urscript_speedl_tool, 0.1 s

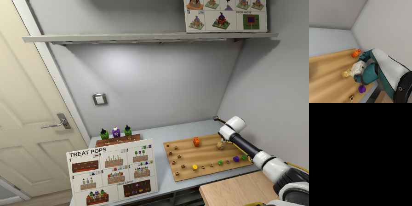R 487 620 532, 0 100 1, 67 -1 74, 42, tips 15 17 124, 24 73 125, 6 73 125, -10 42 56, -22 41 51. Base. Head -23 33. Camera 759, 0 54 84, 100 0 0

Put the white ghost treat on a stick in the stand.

speedl(in_tool([0.199, -0.175, -0.037, -0.06, -0.05, 0.36]), a=5)
rq_move(184)
set_thumb([0.000, 0.000, 0.000])
set_index([0.000, 0.000, 0.000])
set_middle([0.000, 0.000, 0.000])
set_ring([0.000, 0.000, 0.000])
set_little([0.000, 0.000, 0.000])
set_base([0.000, 0.000, 0.00])
set_head([0.00, 0.00])
